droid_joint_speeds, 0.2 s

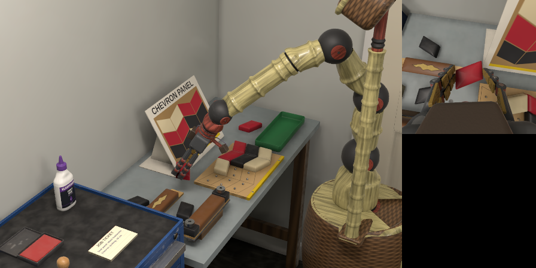R joints -35 -2 29 101 -28 27 42, 564 306 96, 49 9 -87, 24 -97 4, 73. Torso joints 22. Camera -487 1854 1268, 47 -74 -49, -85 -53 0

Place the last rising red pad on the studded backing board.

[0.09, -0.41, 0.10, 0.41, -0.17, 0.02, 0.21, 0.53, 0.000]
